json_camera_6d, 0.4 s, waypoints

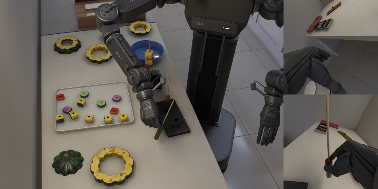R 69 119 1255, 41 77 48, -5 54 -84, 4, tips 13 30 104, 12 55 106, 5 38 53, -9 36 47, -19 35 43. L 436 137 1245, 0 72 70, 31 -66 68, 81, tips 13 10 103, 18 -89 104, 3 -90 105, -11 -90 102, -24 -88 86. Base. Camera 1850, 0 -72 -70
{"right": {"position": [0.069, 0.119, 1.255], "rotation": [0.909, -0.323, -0.264, -0.050, 0.544, -0.838], "gripper": 0.004, "thumb": [0.013, 0.030, 0.104], "index": [0.012, 0.055, 0.106], "middle": [0.005, 0.038, 0.053], "ring": [-0.009, 0.036, 0.047], "little": [-0.019, 0.035, 0.043]}, "left": {"position": [0.436, 0.137, 1.245], "rotation": [-0.951, -0.216, 0.220, 0.309, -0.664, 0.681], "gripper": 0.081, "thumb": [0.013, 0.010, 0.103], "index": [0.018, -0.089, 0.104], "middle": [0.003, -0.090, 0.105], "ring": [-0.011, -0.090, 0.102], "little": [-0.024, -0.088, 0.086]}, "base": [0.000, 0.000, 0.000]}

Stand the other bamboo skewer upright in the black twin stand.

{"right": {"position": [0.117, 0.066, 1.280], "rotation": [0.765, -0.519, -0.381, 0.095, 0.676, -0.731], "gripper": 0.000, "thumb": [0.014, 0.046, 0.098], "index": [0.015, 0.039, 0.101], "middle": [0.005, 0.038, 0.053], "ring": [-0.009, 0.036, 0.047], "little": [-0.018, 0.035, 0.043]}, "left": {"position": [0.437, 0.137, 1.245], "rotation": [-0.951, -0.216, 0.220, 0.309, -0.664, 0.681], "gripper": 0.081, "thumb": [0.013, 0.010, 0.103], "index": [0.018, -0.089, 0.104], "middle": [0.003, -0.090, 0.105], "ring": [-0.011, -0.090, 0.102], "little": [-0.024, -0.088, 0.086]}, "base": [0.000, 0.000, 0.000]}
